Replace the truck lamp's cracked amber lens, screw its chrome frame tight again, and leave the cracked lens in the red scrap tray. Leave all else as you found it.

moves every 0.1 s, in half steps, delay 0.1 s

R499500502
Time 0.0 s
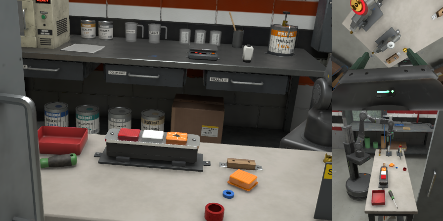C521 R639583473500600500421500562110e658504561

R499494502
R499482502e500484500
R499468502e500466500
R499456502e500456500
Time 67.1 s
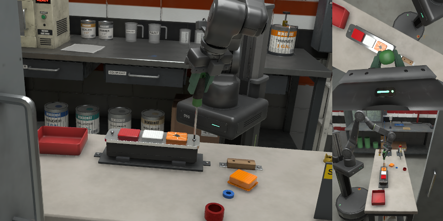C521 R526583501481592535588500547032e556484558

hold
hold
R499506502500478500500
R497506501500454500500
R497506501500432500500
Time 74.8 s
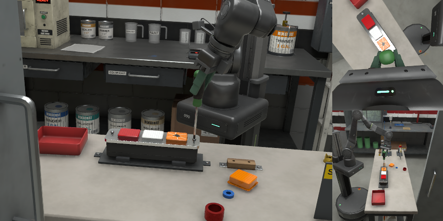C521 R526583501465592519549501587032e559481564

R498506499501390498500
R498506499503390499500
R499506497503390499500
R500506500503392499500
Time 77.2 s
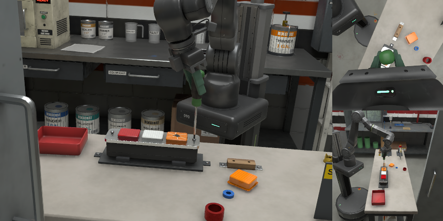C521 R527583501535592519547500412032e545483561

R501488504499502502500
R501488504497528501500
R501492503498552499500
R502496501500574500500
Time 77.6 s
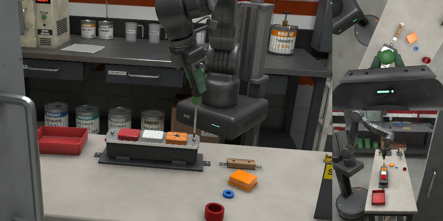C521 R527582501536592516540500408032e545483562

R503498499500592500500
R501496498500604500500
R500496500500608500500
R500498500500610500500
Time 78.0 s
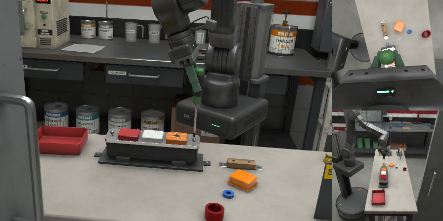C521 R527582500538592488469500405032e546479573

R498498499499610502500
R498498499500604500500
R498498499500598500500
R496500499500590500500
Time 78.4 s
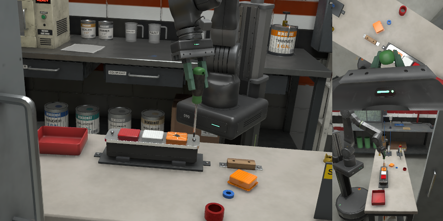C521 R527582500517592465410500456032e553475587

R498498499500580500500
R497498501500578500500
R497500501500576500500
R497500501498576499500
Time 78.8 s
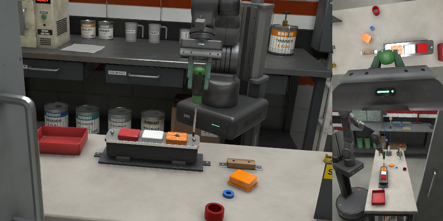C521 R526581500493592462401499516032e556474593

R497500501498578499500
R497498503500580500500
R497498503500584500500
R497500503498592499500
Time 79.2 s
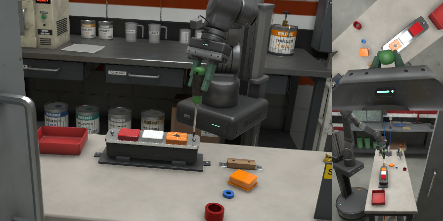C521 R526581500473592472427499568032e558475590

R497500503498604499500
R496500505500612500500
R499500504500612500500
R501500504498612499500
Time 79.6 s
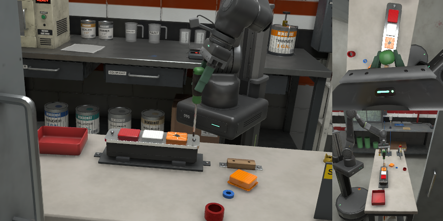C521 R525581500461592499497500600032e559477579

R500498506498612499500
R500498506500604500500
R501500504500586500500
R501500504500566500500
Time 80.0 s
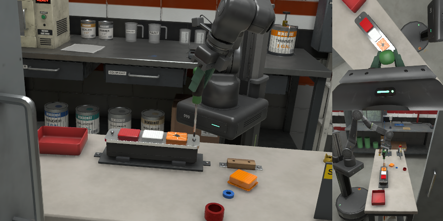C521 R526581501472592528570500571032e558481564

R503500505500546500500
R501502504500526500500
R501504503500510500500
R499506502
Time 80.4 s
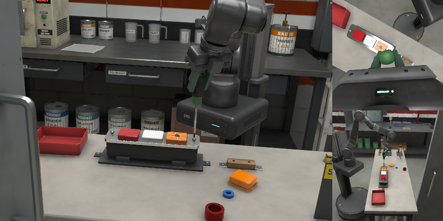C521 R526582501482592535588500547032e556483559

R499510502
R499508504
hold
hold
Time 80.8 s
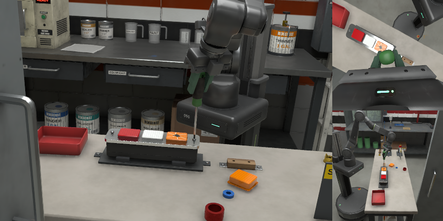C521 R526583501482592534588500547032e556484558

R499504502500478500500
R499504502500454500500
R499504502500432500500
R497504501500414500500
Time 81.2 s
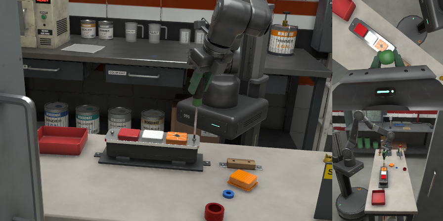C521 R526583501474592529575500566032e557483560

R497504501500402500500
R498504499503394499500
R498504499503390499500
R498504499503390499500
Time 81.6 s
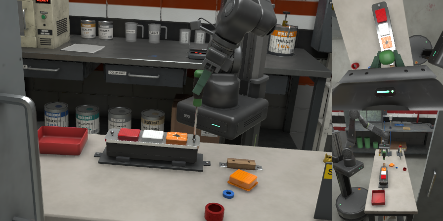C521 R526583500461592504510501599032e560479572

R498506499503390499500
R500506500502392501500
R500506500502402501500
R500506500504414501500
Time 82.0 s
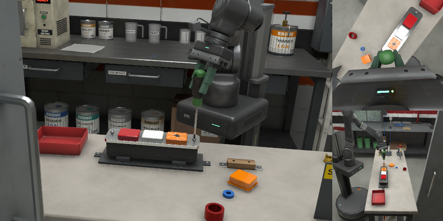C521 R526583500470592473435501576032e558475586

R500506500504420501500
R499506502502422501500
R499506502501424503500
R501506503503424503500
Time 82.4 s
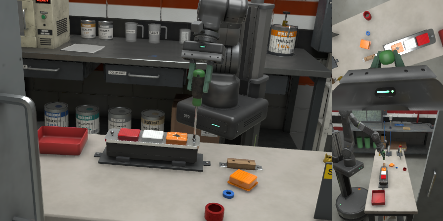C521 R526583500491592461404502527032e557474592

R502506501503422503500
R499506502503420503500
R501506503501416503500
R501506504501408503500
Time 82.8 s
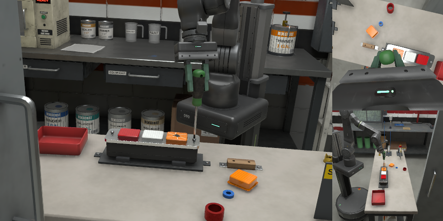C521 R527583500514592462405501469032e554475590

R501506504501400503500
R501506504501394503500
R501506504499392504500
R501506504499390504500
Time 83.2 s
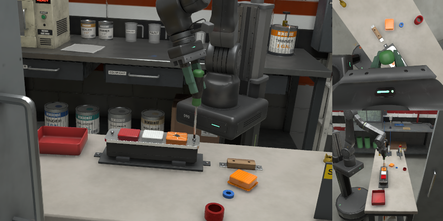C521 R527583500536592482453501412032e548477578

R501506504499394504500
R501506504499400502500
R498504506497412501500
R498504506497430501500
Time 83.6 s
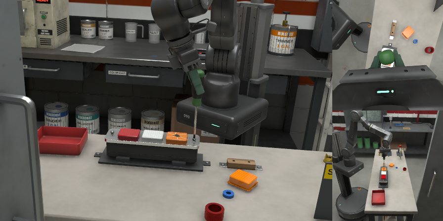C521 R527583500538592511527501404032e545482565

R499502504497452501500
R499494502499476502500
R501488503499504502500
R501488503497532501500
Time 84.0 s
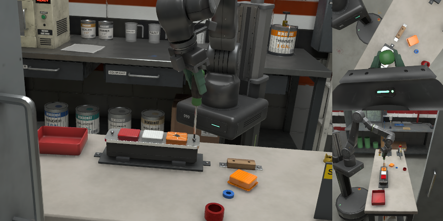C521 R527582501534592521552501415032e545484560

R501492504498556499500
R501496503500576500500
R502498501500592500500
R501498498500602500500
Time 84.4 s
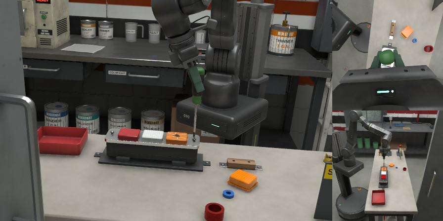C521 R527581501539592503507500400032e545481567

R501496498500608500500
R501498498500612500500
R498498499500610500500
R497498501500604500500
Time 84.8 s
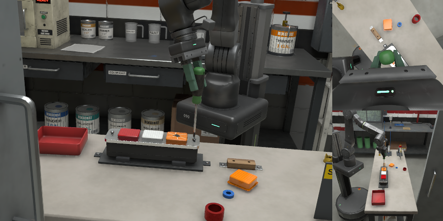C521 R527581500529592473432500427032e550477581

R497498501500596500500
R498498499500588500500
R498498499500580500500
R498500499500578500500
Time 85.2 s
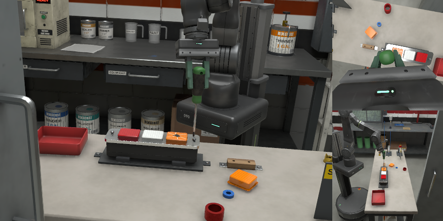C521 R527581500504592461401500489032e555475591

R497500501500576500500
R497498501500576500500
R497498501498578499500
R497500501498582499500
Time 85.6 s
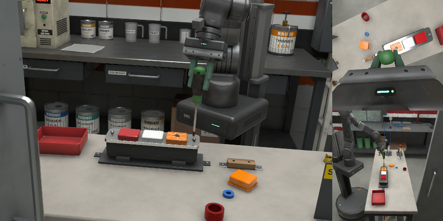C521 R526581500482592465410499545032e557474593

R497500503500586500500
R497500503500594500500
R497500503498604499500
R497500503498610499500
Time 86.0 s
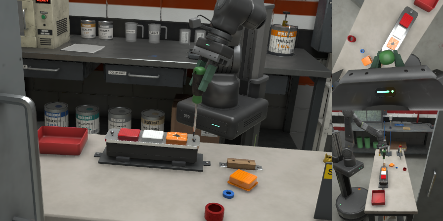C521 R526581500464592484458500591032e558475586

R499498504500612500500
R500500506500612500500
R500500506500612500500
R501498504500602500500
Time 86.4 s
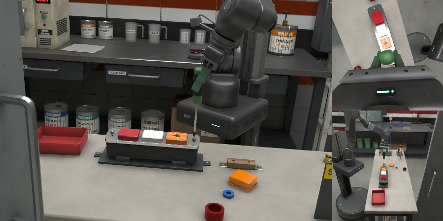C521 R526581501464592516541500591032e559479571

R501498504500584500500
R501500504500564500500
R501500504499544502500
R501502503499524502500
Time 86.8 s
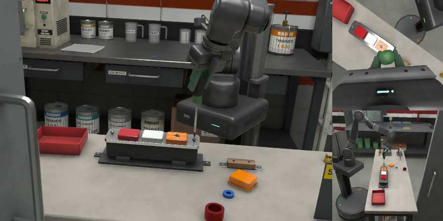C521 R526581501479592534585500553032e557483560

R501506503498510499500
R499508502
R499508504
R499506504
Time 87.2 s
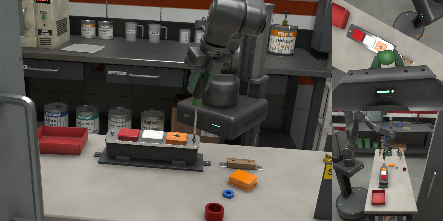C521 R526583501482592535588500547032e556484559

hold
hold
R499504502502478501500
R499506502500452500500
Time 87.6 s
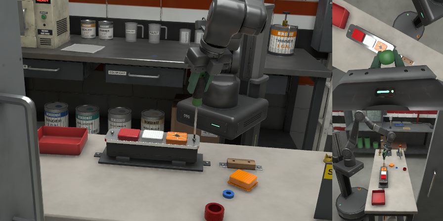C521 R526583501481592534587500548032e556484559

R499506502500430500500
R497506501500414500500
R497504501501402498500
R497504501503394499500
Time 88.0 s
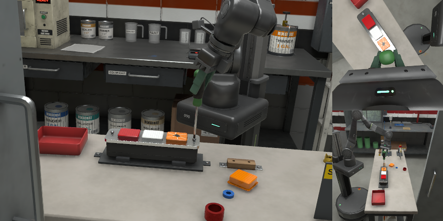C521 R526583501465592518549501587032e559481565

R498504499503392499500
R498506499503390499500
R498506499503390499500
R500506500502392501500
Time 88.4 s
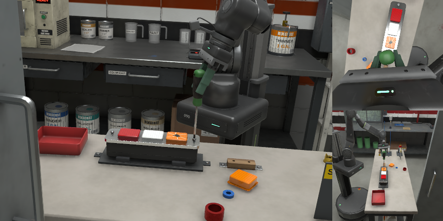C521 R526583500463592487470501595032e559477579

R500506500502402501500
R500506500504412501500
R500506500504418501500
R499506502501422503500
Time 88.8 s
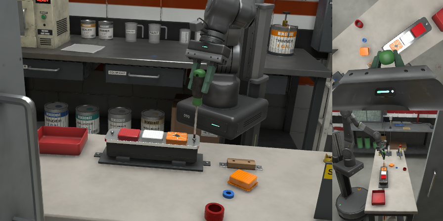C521 R526583500480592466415501553032e557475590

R499506502501424503500
R499506502503424503500
R500506500503424503500
R499506502501422503500
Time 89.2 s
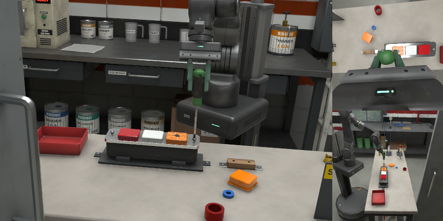C521 R527583500502592460400501498032e556474592

R501506503501416503500
R501506503501406504500
R501506503501400504500
R501506504501394504500
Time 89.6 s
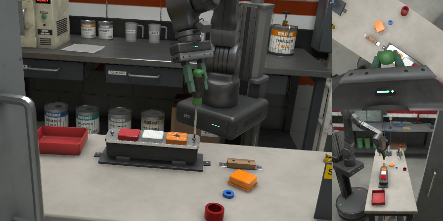C521 R527583500526592469422501437032e552476585

R501506504499392504500
R500506506499390502500
R498506506499394502500
R499506504499400502500
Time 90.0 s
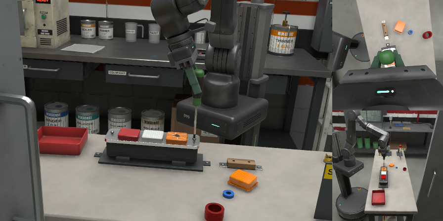C521 R527583500540592497491501400032e546479571

R499506504497412503500
R501506504497430503500
R499502504497452501500
R499494504
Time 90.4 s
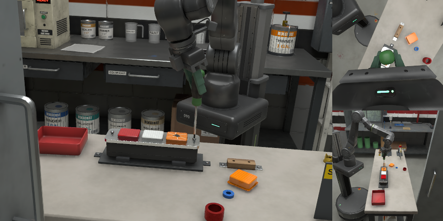C521 R527583501535592520548500412032e545483561

R499488502499504502500
R501488503499530502500
R501492503498554499500
R501496503498576499500
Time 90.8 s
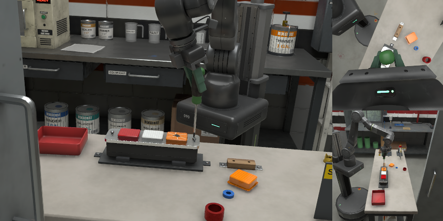C521 R527581501536592515538500408032e545483563

R502498501500592500500
R500498500500604500500
R500498500500610500500
R500496500500612500500
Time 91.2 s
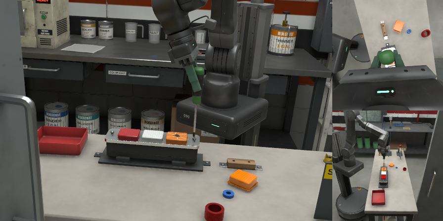C521 R527581500537592487467500405032e547479574

R499498497500608500500
R498498499502602501500
R498498499502596501500
R498498499500588500500
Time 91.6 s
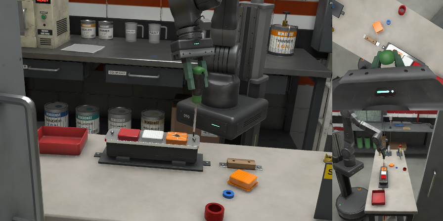C521 R527581500517592465409500458032e553475587

R498498499498582499500
R497500501500578500500
R497500501500576500500
R497500501500576500500
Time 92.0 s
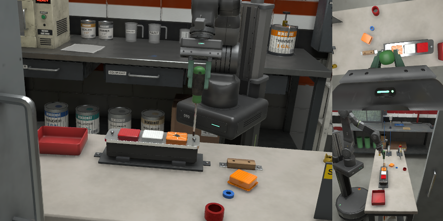C521 R526581500493592462402500517032e556474593

R499498502498578499500
R497498501498584499500
R497500503500588500500
R497500503500596500500
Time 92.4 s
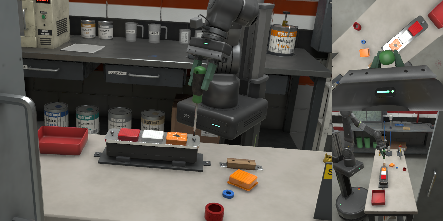C521 R526581500472592472429500571032e558475591

R497498501498606499500
R497500503498612499500
R498500506500612500500
R500500506500612500500
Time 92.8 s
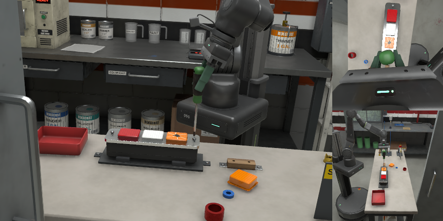C521 R525581500461592501501500600032e559477578

R501500504500612500500
R501500504500600500500
R501498504500582500500
R501498504500562500500
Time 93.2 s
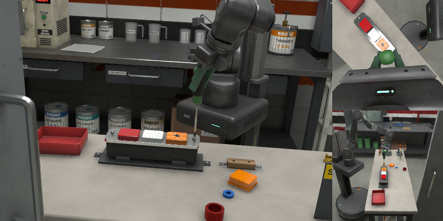C521 R526581501473592528572500570032e558481564

R501500503499542502500
R499504502499524502500
R499506504
R499506504
